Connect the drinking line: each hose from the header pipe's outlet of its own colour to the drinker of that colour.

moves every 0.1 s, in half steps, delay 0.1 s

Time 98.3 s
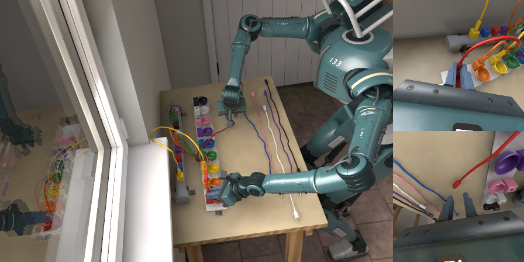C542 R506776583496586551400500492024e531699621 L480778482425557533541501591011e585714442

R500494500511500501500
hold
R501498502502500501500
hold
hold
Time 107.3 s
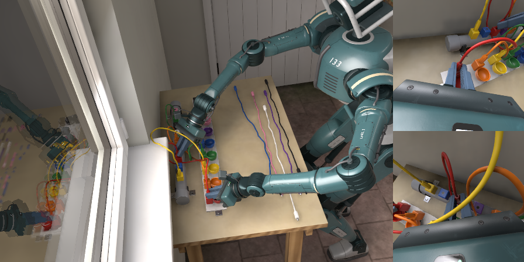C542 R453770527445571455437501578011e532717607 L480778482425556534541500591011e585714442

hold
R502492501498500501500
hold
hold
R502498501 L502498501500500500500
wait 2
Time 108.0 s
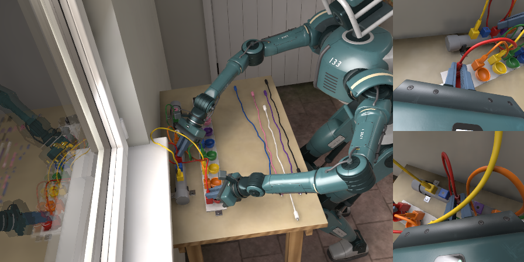C542 R453770527445570455437501578011e532717608 L480778482425557534541500591011e585714442

hold
L500498500
hold
hold
hold
R500498500500500500513 L500498500500500500513
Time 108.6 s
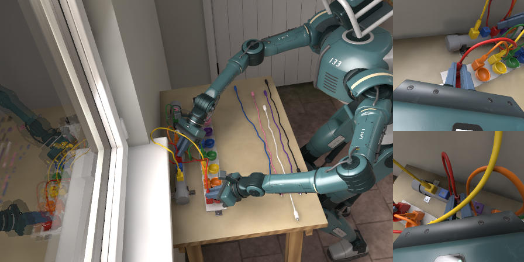C542 R453770527445570455437501578011e532717608 L480778482425557534541500591011e585714442

hold
hold
hold
R501500502 L502504499
R506492505 L510494497501500502500
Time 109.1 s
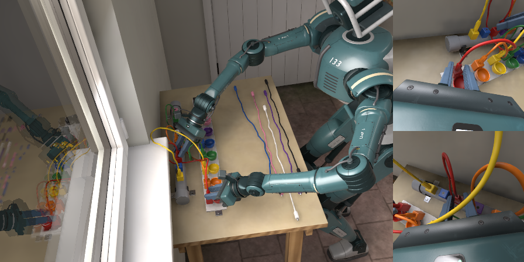C542 R453770528445570455437501578024e532717608 L480778482425557534541500591024e585714442

R514478512 L520484492
R531466526502500499500 L537470484498500501500
R548460540504498499500 L554462479493504498500
R564464552509496495500 L559466486488508493500
R575476561513494494500 L554480498479512487500
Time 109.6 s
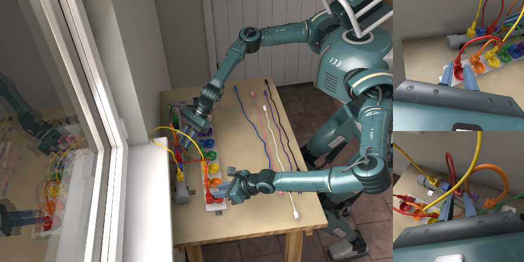C542 R463761536447572456436499577024e530706623 L491770479427559533544504590024e597711437

R578488564517490493500 L543494510473514485500
R579494568519490492500 L534502517470516484500
R574498569522490489500 L532506522471516482500
R564504572526488488500e516464552 L532506524469516482500
R548508575528486487500 L532506522469516482500
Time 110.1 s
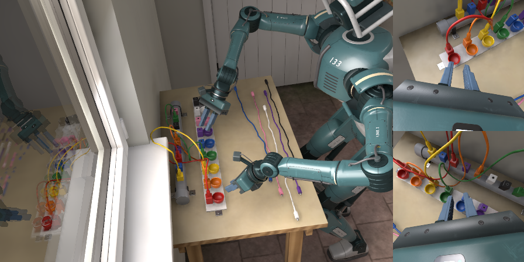C542 R482760554456583466429490570024e533695641 L501770484442577524558518580024e598708437

R536512577529484487500 L531506520471516482500
R531514580529484485500 L531504520471516482500e472478511
R528512579529484487500 L531504520470516484500
R528510579531484486500 L531502520470516484500
R528512579531484486500 L533504519469516482500
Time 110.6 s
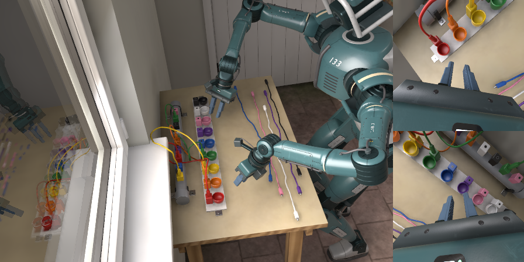C542 R491763575469594485418482555024e536691651 L509771489458590509572527563024e590703440

R528512579529484487500 L531504520469516482500
R529510581529486487500 L531502520472516484500
R527510580529486487500 L531502518472514484500
R527510580531484486500e510486514 L532502517469516482500
R527510580531484486500 L531502518469516482500
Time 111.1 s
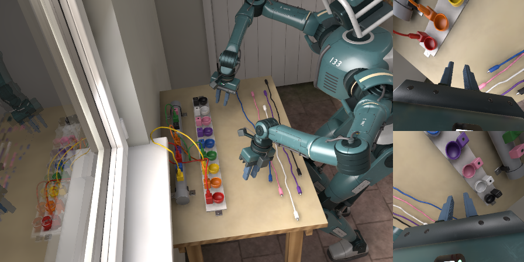C542 R498766597481598509409479536024e540689657 L518772494473596488585529543024e579698446

R528508579530486489500 L531500518472516484500e455472537
R527508582530486489500 L531500520471516482500e452472542
R527506582529484487500 L531500518469514482500
R527506580529484487500 L531500518469514482500
R527508580531486486500e509508522 L531500518469516482500
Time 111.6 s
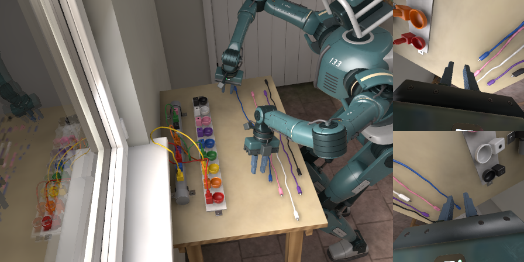C542 R505768619489594533403482517024e543687663 L526771500486592465594523523024e566693458

R526506578530486489500e510514524 L529498518472516484500
R525506580530484489500 L529498518472516484500
R524506578529484487500e511512522 L529498518471516482500
R522508573529486487500e510520524 L528500516469516482500
R519518561530486489500e499524509 L521510513472514484500
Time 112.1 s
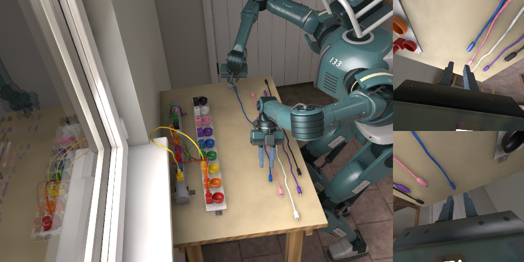C542 R511770640493582557400491499024e546691670 L534771505493581442599511503024e554690473

R513526544528486489500 L515524508473514485500
R507528523522490491500 L507528502478512488500
R503524510515494493500 L502522499487508491500
R501514502508496498500 L499514498492504494500
R499506498502498499500 L500508500
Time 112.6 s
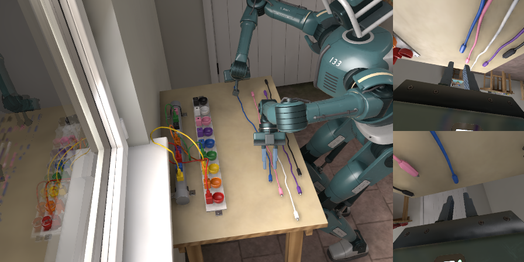C542 R513776647492571570401499490024e543695666 L536777506495571429600500493024e548695484

R499504498
R500502500500500500500 L500500500
hold
hold
R500504500500500500497 L500504500500500500497
R500522500500500500497 L500522500500502500497
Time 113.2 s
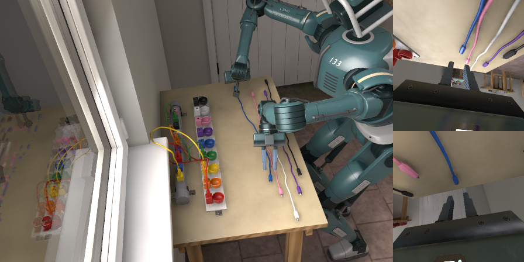C542 R513776647492571570401499490024e543696666 L536777506495570429600500493024e548695484

R498542499 L500542500
R498548499 L500548500
R500540500e491530492 L500540500
R502528499e499528504 L500528500
R500518500e499524504 L500518500
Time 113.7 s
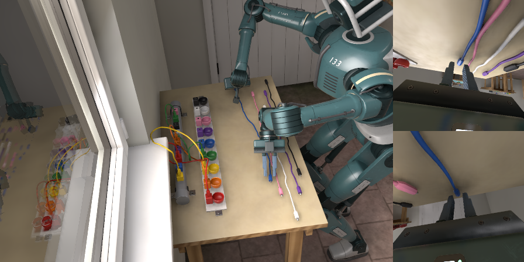C542 R513786647492571570401499490021e540703664 L536787506495570429600500492021e546702486

R500508500e502514506 L500508500
hold
hold
R500500500500500500479 L500502500502500499479
hold
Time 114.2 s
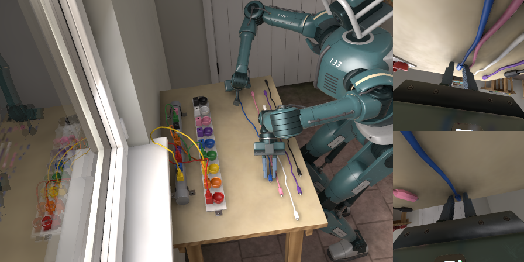C542 R513788647492571570401499490021e540705665 L536788506495570429600500492021e546703486

hold
hold
hold
hold
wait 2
R500488500496502501500 L498488501503496503500
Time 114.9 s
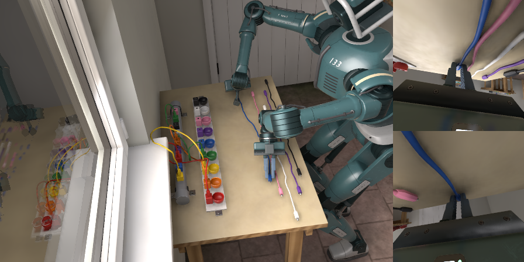C542 R513788647492571570401499490012e540705665 L536788506495570429600499492012e546703486

R499472498492506502500 L500472500507492504500
R501456498487510504500 L502452499512488507500
R503446495481514506500 L500442500516482512500
R503448495478518509500 L498444499521478513500
R500454494476520510500 L497452497523476514500
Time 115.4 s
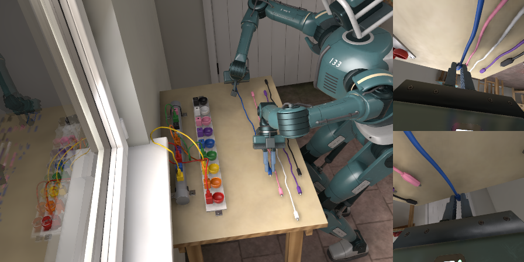C542 R513777646495580560400493501012e547699673 L535776506498579439599508506012e551695477

R499458490474520510500 L492460494524476516500
R498462486474518510500 L485462492521476514500
R491466478476518510500 L472466484523476514500
R486470467475520508500 L461472474523476514500e542486452
R483472459473520508500 L448476468524476516500
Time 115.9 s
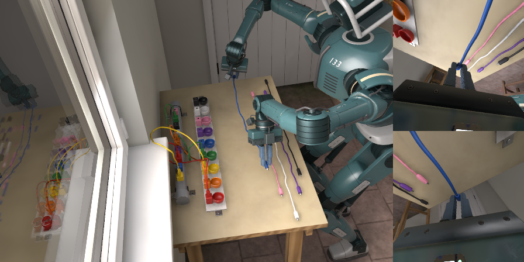C542 R512766640497592540403488521012e553696680 L530767502498590457593517531012e562690463

R483474457474518510500 L444476467524476516500
R482476455474520510500 L441478466524476516500
R481478451474520510500 L442480468522478516500
R480482448474518510500 L441484472522478516500
R479484446476518510500e493494492 L442486474524476516500
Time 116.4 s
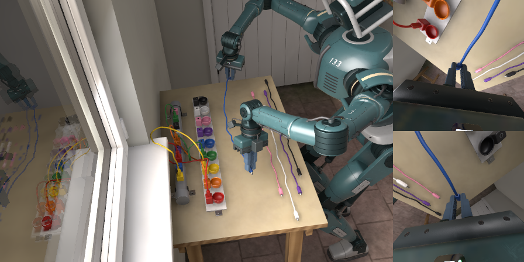C542 R507760628493598517410487541012e554695680 L514761493491597476581521555012e570692454

R479486446476520510500e493494492 L442488476523476514500
R479486444474520510500e494498494 L440488476524476516500
R479488444474518510500 L441488478524476516500
R477488440474518510500 L444488482524476516500
R479490431474520510500 L450492494524476516500
